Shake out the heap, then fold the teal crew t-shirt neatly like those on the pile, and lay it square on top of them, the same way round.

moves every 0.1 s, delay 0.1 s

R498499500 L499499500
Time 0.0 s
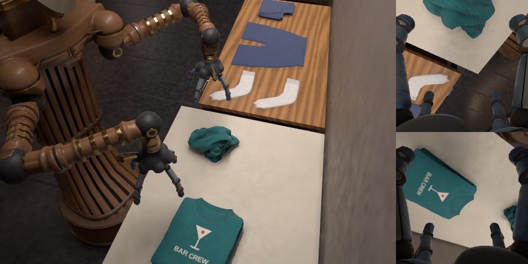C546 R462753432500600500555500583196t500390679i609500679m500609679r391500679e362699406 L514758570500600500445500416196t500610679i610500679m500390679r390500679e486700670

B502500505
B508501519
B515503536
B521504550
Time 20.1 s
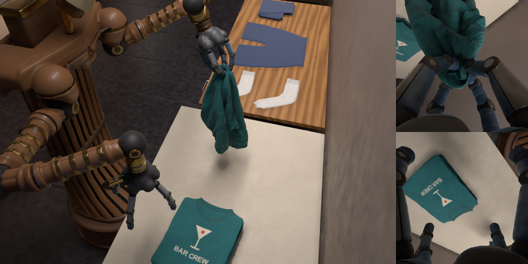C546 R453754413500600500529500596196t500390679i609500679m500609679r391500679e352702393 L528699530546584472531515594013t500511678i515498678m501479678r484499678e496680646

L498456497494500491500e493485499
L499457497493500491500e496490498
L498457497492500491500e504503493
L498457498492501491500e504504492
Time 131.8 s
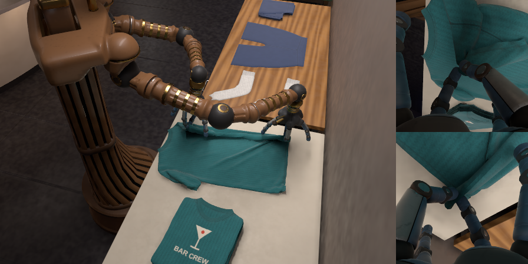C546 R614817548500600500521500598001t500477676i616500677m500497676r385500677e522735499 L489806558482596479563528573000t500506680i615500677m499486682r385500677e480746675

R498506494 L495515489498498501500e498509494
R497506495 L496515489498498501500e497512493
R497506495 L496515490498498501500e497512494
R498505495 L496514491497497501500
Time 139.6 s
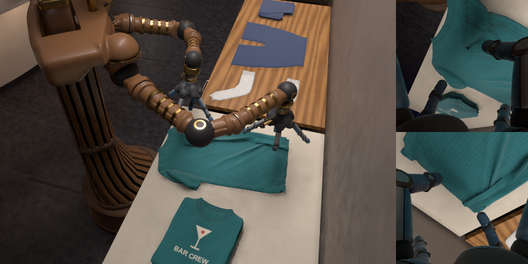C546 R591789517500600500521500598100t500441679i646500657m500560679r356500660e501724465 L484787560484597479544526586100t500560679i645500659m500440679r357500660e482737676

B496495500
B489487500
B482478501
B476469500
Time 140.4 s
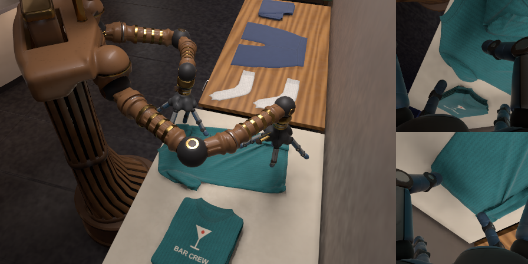C546 R584789490500600500521500598100t500441679i646500657m500560679r356500660e494724442 L477787533484597479544525586100t500560679i645500659m500440679r357500660e476737653

B462453501
B464454500
B467458500
B471464500
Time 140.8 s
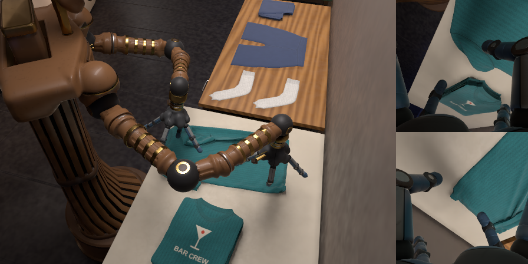C546 R577788465500600500521500598100t500441679i646500657m500560679r356500660e487724416 L469786508485597479544525586100t500560679i645500659m500440679r357500660e468737627

B476470500
B483478500
B490487500
hold
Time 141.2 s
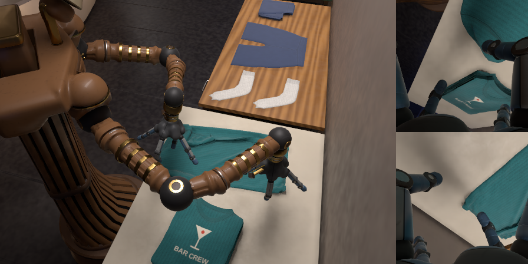C546 R572788450500600500520500598100t500441679i646500657m500560679r356500660e482724400 L465787493485597480544525586100t500560679i645500659m500440679r357500660e463737611

hold
hold
hold
hold
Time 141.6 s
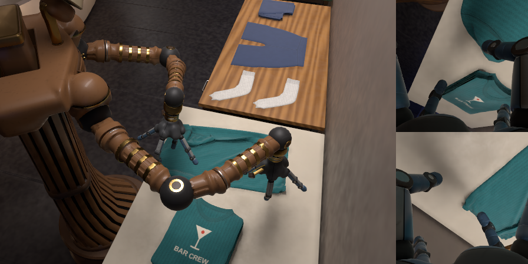C546 R573788451500600500520500598100t500441679i646500657m500560679r356500660e482724398 L466787494484597479543526586100t500560679i645500659m500440679r357500660e463737610

hold
hold
hold
R499499502 L498500501500497500500
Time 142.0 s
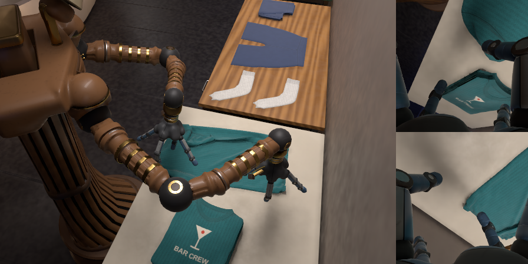C546 R572789450500600500521500598100t500441679i646500657m500560679r356500660e482724398 L465787493485597479544525586100t500560679i645500659m500440679r357500660e463737609

R499500502 L496500499501494500500
R500502503 L495501497503491500500
R500503504 L494502497503488500500
R500503504 L493503496503485501500
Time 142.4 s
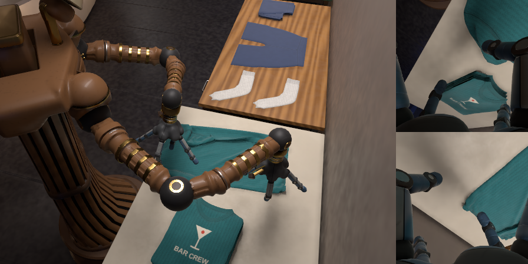C546 R573790451500600500520500598100t500441679i646500657m500560679r356500660e482724398 L464787492487597480533523591100t500560679i645500659m500440679r357500660e463737608

R501503505 L493503496504484501500
R501504505 L494503497504484500500e502497492
R501504505 L495503497504483500500e502496492
R501503505 L494503496504483501500e502498490
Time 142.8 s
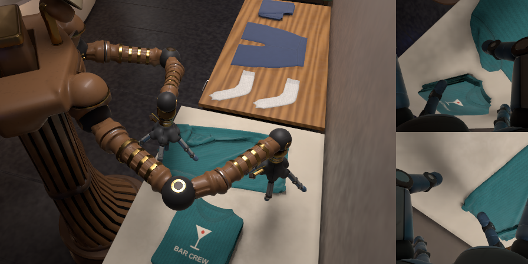C546 R574792453500600500520500598100t500441679i646500657m500560679r356500660e483726400 L462789490490598483509518598100t500560679i645500659m500440679r357500660e464737605

R501503505 L494504496504484501500e502499490
R501504505 L495504497504484500500
R501504505 L496503497504484500500
R500504505 L496503496504484501500
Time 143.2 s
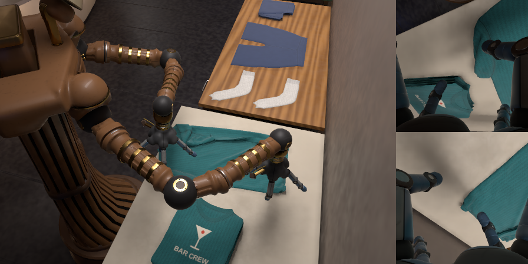C546 R575794455500600500521500598100t500441679i646500657m500560679r356500660e485727401 L461791489493599487483511598100t500560679i645500659m500440679r357500660e465736601

R500504504 L496504496504484501500
R501504504 L496505497504484500500
R501504504 L496504497503484500500
R501504504 L497504497502483500500e500501492
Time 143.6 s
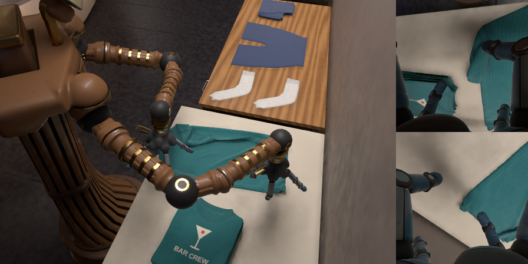C546 R576797457500600500520500598100t500441679i646500657m500560679r356500660e486728403 L459793487495600492458505591100t500560679i645500659m500440679r357500660e465736596

R501504505 L498505497502483500500e500501493
R501504505 L498505497502484500500e500502493
R501504505 L498505496502484500500e500503493
R501504504 L498505496501483499500
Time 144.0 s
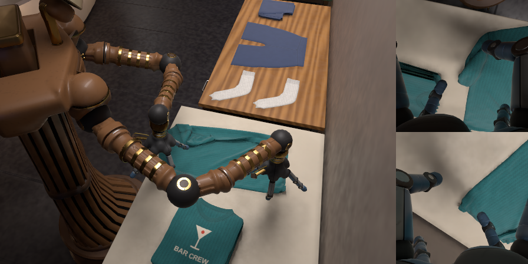C546 R577799458500600500521500598100t500441679i646500657m500560679r356500660e487729405 L459796485496600494436502576100t500560679i645500659m500440679r357500660e465737593

R501504504 L498505497501483499500
R501504504 L499505498502483500500
R501504504 L499505497502483500500
R501504504 L499505496501484499500
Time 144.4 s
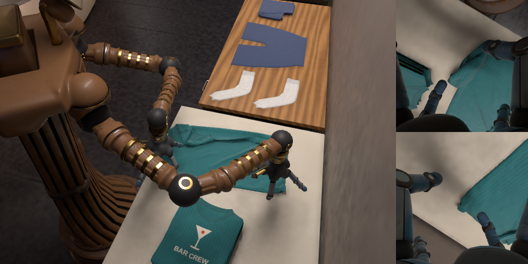C546 R578801460500600500520500598100t500441679i646500657m500560679r356500660e488731406 L459798484498600496417500556100t500560679i645500659m500440679r357500660e465739590

R501504504 L499505497501484499500e500501495
R501504504 L500506498501483500500
R501504504 L500506497501483500500
R501504504 L500506497502485499500
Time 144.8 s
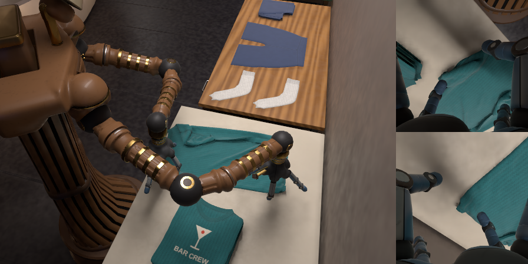C546 R579804462500600500520500598100t500441679i646500657m500560679r356500660e489732408 L460801482499600498405500532100t500560679i645500659m500440679r357500660e465741588

R501504503 L500505497502486499500
R501502502 L500503498501489500500
R500500502 L500502500500493500500
R499499502
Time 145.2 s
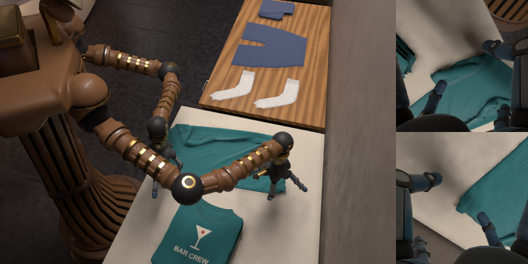C546 R580806462500600500521500598100t500441679i646500657m500560679r356500660e490733409 L460803481499600500401499513100t500560679i645500659m500440679r357500660e464743585

hold
L499499500
hold
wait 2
R500500503t500506500m500494500r498500498e504498505 L500500501500501499500t500494500m500505500r497500498
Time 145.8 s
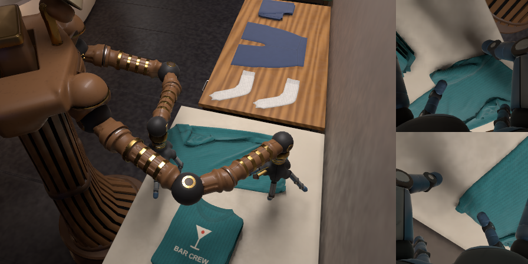C546 R580806463500600500520500598100t500441679i646500657m500560679r356500660e490733410 L460804481500600500401500512100t500560679i645500659m500440679r357500660e464743585

R503501506t500512500m500489500 L502502501501503499500t500489500m500511500
R505503509t500512500m500488500 L505505500502506500500t500488500m500512500
R507505511t500513500m500488500r497500497 L507507500502508500500t500488500m500512500
R508506511t500513500m500488500 L507508501502509499500t500488500m500512500
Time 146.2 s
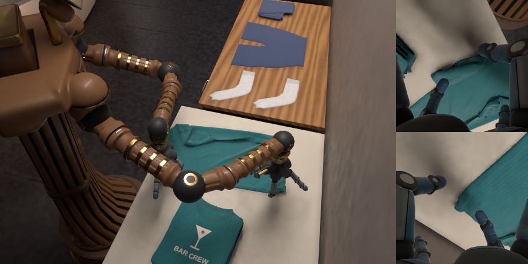C546 R582807465500600500520500598081t500451679i646500657m500551679r357500661e492733412 L462805481500600501401500517082t500550679i645500659m500449679r355500658e464743584

R508507512t500513500m500488500 L507509502502509498500t500488500m500512500
R507508511t500506500m500487500 L507510502502509498500t500496500m500508500e501496497
R506509511t500505500m500494500 L507510502502510499500t500493498i500500499m500510497r502500502
R506510509m500495500 L506511502502510499500t500498500i501500498m500502500r499500500
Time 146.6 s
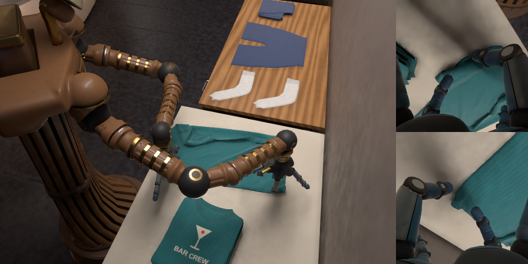C546 R586811470499600500520500598053t500465679i646500657m500538679r358500661e496735418 L466810482502600505405501531056t500537679i645500659m500462679r354500657e464742582

R505510508t500506498i498500502m500495497r497500497 L506512503502509499500t500497499m500504499r500500501
R504510506t500501500i499500500m500498500r496500496 L505512504502509499500t500490496i501500499m500514494r505500504
R503511505m500499500r495500496 L504512503502509499500t500501500i505500495m500499500r501500500
R501511504r497500497 L503513504502507499500t500495498i503500497m500507497r502500502
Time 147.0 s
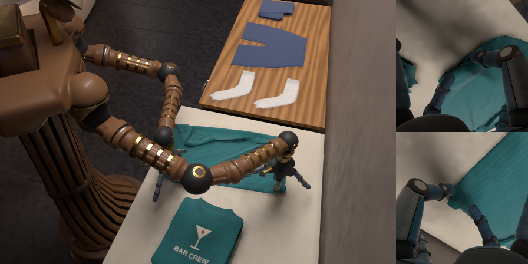C546 R589816473499600500521500598043t500469678i646500658m500532678r358500661e498737423 L469815483504600508411500545045t500533677i640500662m500468677r356500659e464742582

R501512502i505500496r495500496e503505508 L503514504501504499500t500505503i506500495m500493504r496500497
R501513502i505500496r498500498e503505508 L502515505t500498500i505500496m500503500r500500501
R500513502e502507508 L502515505t500494498i501500499m500509497r504500504
R500513502 L502515505t500502501i503500497m500497502r499500499
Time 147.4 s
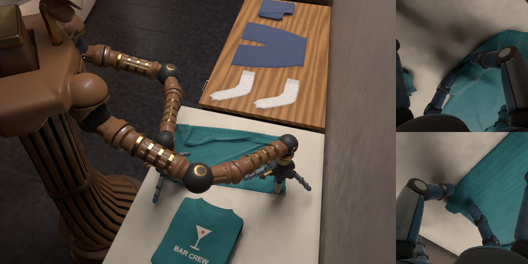C546 R590822474500600500520500598045t500468679i644500660m500532679r354500658e499739425 L471822484505599509414500552043t500532678i643500661m500469677r355500658e463744582

R500512501 L501514505
R499510500 L501511504e499504502
R498506500 L500507503i502500498e500501501
Lr497500497
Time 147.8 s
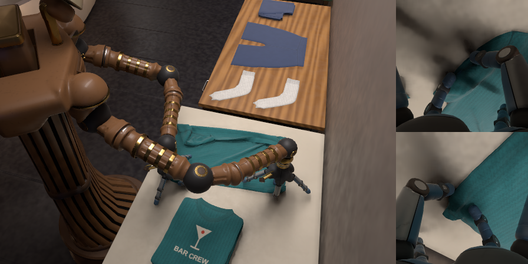C546 R591828475500600500521500598045t500468679i646500658m500532679r354500657e499743427 L472828486505599509414500551046t500533679i645500658m500468679r356500660e463747583

hold
Lm500499500
Lr497500497
hold
Rt500505500m500496501 Lt500496501m500504500r497500498
hold
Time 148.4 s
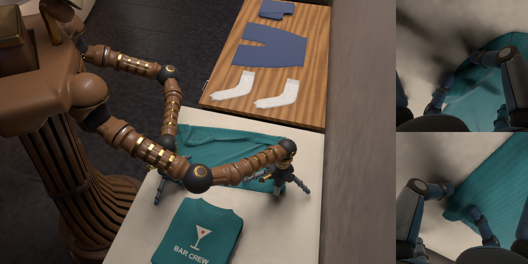C546 R591829475500600500521500598045t500468679i646500658m500532678r354500657e499743427 L472829487505599509414500551047t500533678i646500657m500467679r357500660e463747584

Rt500506500 L500500501t500496500m500505500
R499500500t500506500m500495500 Lt500495500m500505500
Rt500506500m500495500 Lt500495500m500505500
Rt500506500m500495500 Lm500505500
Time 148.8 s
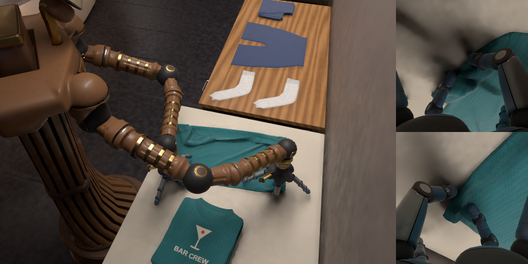C546 R591829475500600500520500598031t500475679i646500658m500526679r354500657e499743427 L473829487505599509414500551035t500526679i646500657m500472679r354500658e463747584

Rt500506499m500495500 Lt500496500m500505500
Rt500506499m500496500 Lt500496500m500505500
Rt500505500m500496501 Lt500496500m500505500
Rt500504500m500496500 Lt500496501m500505500
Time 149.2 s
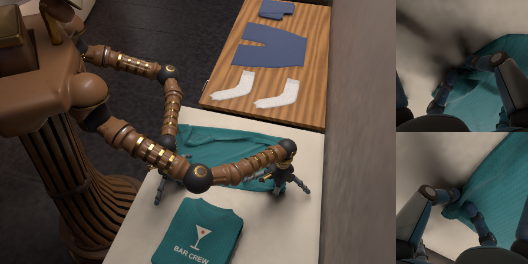C546 R591829475500600500520500598018t500483678i646500658m500520678r354500657e499743427 L473829487505599509414500551024t500521678i646500657m500478679r354500657e463747584

Rt500504500m500496500 Lt500496501m500505500
Rt500505500m500496500 Lt500496500m500505500
Rm500496500 Lt500495500m500505500
Rt500505500m500496501 Lt500495500m500506500
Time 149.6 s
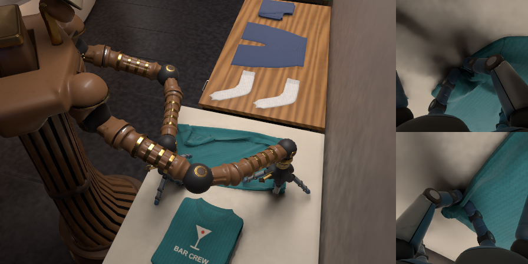C546 R591829475500600500520500598008t500488679i646500658m500515678r354500657e499743427 L473829487505599509414500551013t500515679i646500657m500483679r354500657e463747584

Rt500505500m500496501 Lt500496500m500505500
Rt500505500m500496501 Lt500496500m500506500
Rt500506500m500499500 Lt500495500m500506499
Rt500507500m500498499 Lm500506500
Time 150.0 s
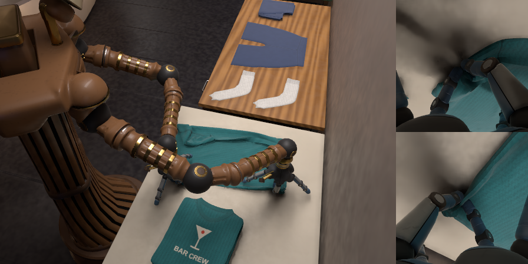C546 R591828475500600500520500598002t500491680i646500658m500512680r354500657e499743427 L473829487506599509414500551002t500510679i646500657m500489679r354500657e463747584

Rt500513492i498500501m500483490r503500503 Lt500494500m500508501
Rt500522484i495500504m500468479r507500506 Lt500494497i499500501m500511497r500500501
Rt500528478i492500506m500458469 Lt500482489i495500505m500524483r506500505
Ri492500506r508500506 Lt500471481i492500506m501539472r507500506
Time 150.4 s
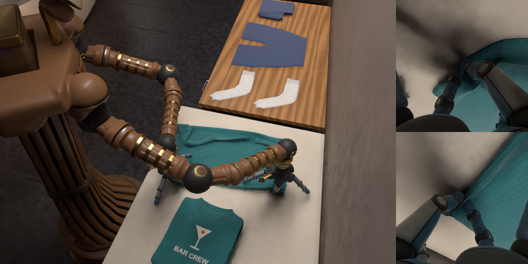C546 R591828475500600500520500598000t500492680i643500660m500512680r358500661e499743427 L473828486506599509414500551000t500508680i646500658m500494681r353500657e463747584

Rt500529479i492500506r508500506 Lt500471480i492500506m500540469r510500508
Ri492500506r508500506 L498501501i492500506r507500505
Ri492500505r508500505 Li492500506r504500503
Ri492500505r508500505 Li492500505r502500501
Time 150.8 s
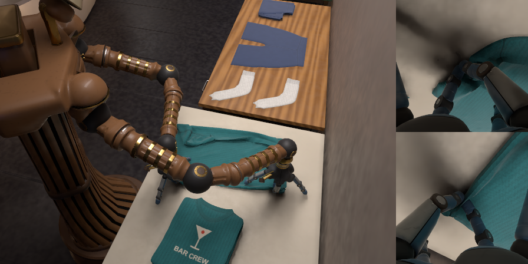C546 R591828475500600500520500598000t500492680i633500667m500511679r367500668e499743427 L473828487506599509414500551000t500506679i636500665m499494681r370500670e463747584

Ri492500505r508500505 Li492500505
Ri492500505r508500505 Li492500505r499500499
Ri491500505r508500504 Li492500505
R498500500i492500504 Li491500505
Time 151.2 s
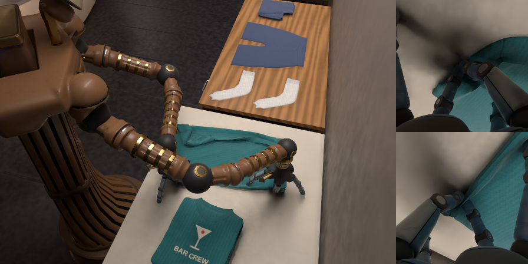C546 R591828475500600500520500598000t500492680i624500673m500511679r376500674e499743427 L473828487506599509414500551000t500506679i628500671m499494681r375500674e463747584

Ri494500503 Li491500505r496500497
Ri496500502r504500502
Li492500504
hold
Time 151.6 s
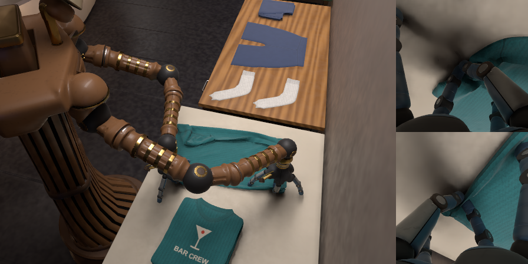C546 R591828475500600500520500598000t500492680i617500677m500511679r382500676e499743427 L473828487505600508414500551000t500506679i624500673m499494681r377500675e463747584

hold
Li493500503
hold
Li493500503
hold
hold
hold
Li494500503
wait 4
L499500501t500478484i497500502m501535474r492500495
L498497500t500504497i509500496m501507490
L498492498t500531501i514500492m501471499r484500489
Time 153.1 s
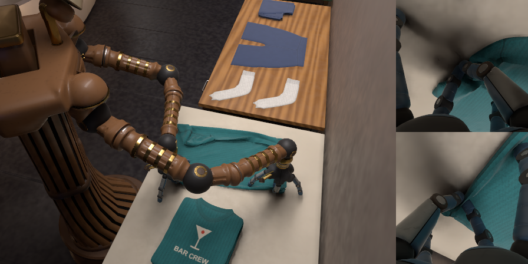C546 R591828475500600500520500598000t500492680i616500677m500511679r384500677e499743427 L472828486505600508414500551000t500506679i621500674m499494681r377500675e463747584

L497487496t500538501i516500490m501458499r480500485
L496485496t500532501i514500490r484500487
L495484496t500519499i513500490m500473500
L494484496499497501500
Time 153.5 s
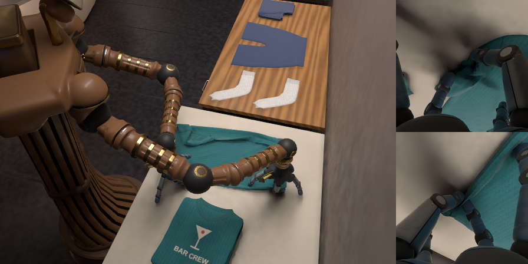C546 R591828475500600500520500598000t500492680i616500677m500511679r384500677e499743427 L472824485505599509414500551060t500541680i637500665m500462679r359500662e463745583

L494485496497495502500t500505500r495500496e501496502
L494485497496494502500r497500497
L493485498496494502500r495500496
L492487498496494502500r498500498
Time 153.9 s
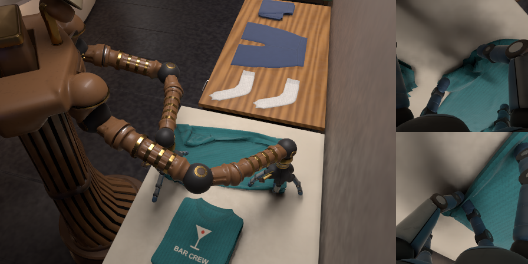C546 R591828475500600500520500598000t500492680i616500677m500511679r384500677e499743427 L469817483503600505411500546080t500549679i645500659m500450678r356500660e464743583

L492488498497494501500
L493491499498496501500
L495494500498498501500
L497497500
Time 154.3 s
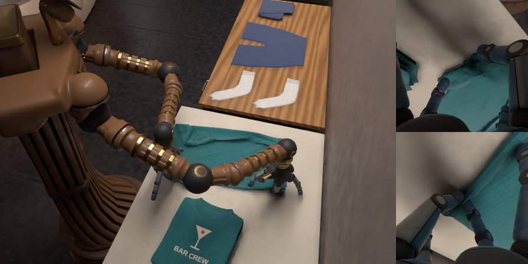C546 R591828475500600500520500598000t500492680i616500677m500511679r384500677e499743427 L466812482501600501408500538080t500550679i645500659m500450678r354500658e464744586

hold
hold
hold
hold
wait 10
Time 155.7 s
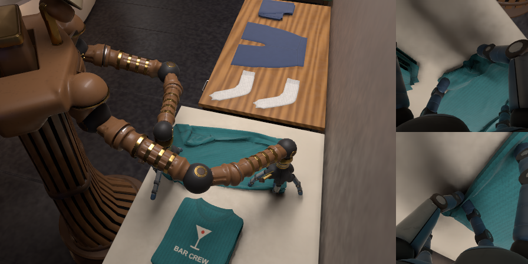C546 R591828475500600500520500598000t500492680i616500677m500511679r384500677e499743427 L466811482500600500407500538080t500550679i645500659m500450678r354500658e464744586

L499499501500502500500t500497500m500502501
L499499501500506500500t500491500m500507501
L500500501500510500500t500487500m500511500
L501500502500514500500t500487500m500513500e502493500
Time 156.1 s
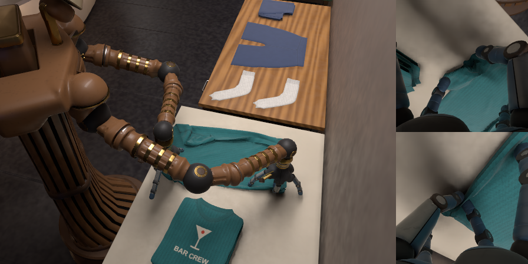C546 R591828475500600500520500598000t500492680i616500677m500511679r384500677e499743427 L466811482500600500410500544072t500544679i645500659m500453679r354500658e464744586

L501500502500516500500t500487500m500513500
L501500502500517500500t500488500m500513500
L500502502500517500500t500494500m500511500
L501502502500518499500t500496499m500507499
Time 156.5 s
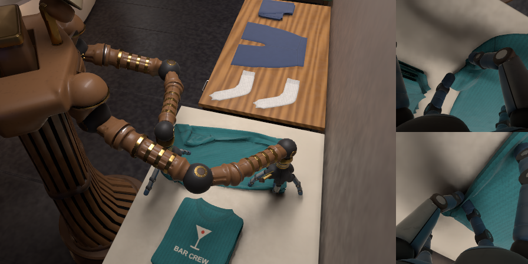C546 R591828475500600500520500598000t500492680i616500677m500511679r384500677e499743427 L467812483500600500424500565041t500528679i645500659m500468679r354500658e464742587

L501502502500518500500t500497499m500504498
L501502502500517500500t500494498i499500501m500507497r504500503
L501503502500517500500t500499499i501500499m500503499r501500500e501495501
L501503502500518500500t500498499i499500501m500506498r503500503
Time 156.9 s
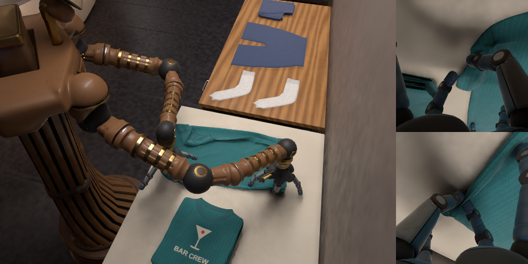C546 R591828475500600500520500598000t500492680i616500677m500511679r384500677e499743427 L468813483500600500445500583028t500523678i644500659m500476677r356500659e464741587

L502503502500518500500t500503502i502500498m500498502r497500498
L502504502500517499500m500497502
L502505502500517499500t500502501
L502505502500517500500i503500497
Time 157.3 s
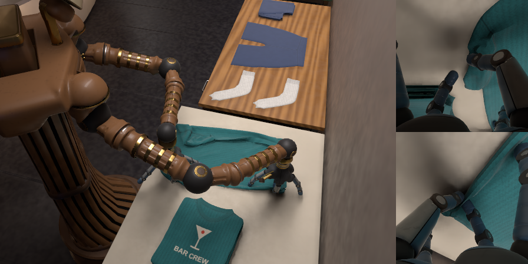C546 R591828475500600500521500598000t500492680i616500677m500511679r384500677e499743427 L469815484500600500470500595031t500526679i644500660m500476679r354500658e465740588

L502505502500517500500e501496501
L501506502500517500500
L502507502500518500500
L502509502500517500500
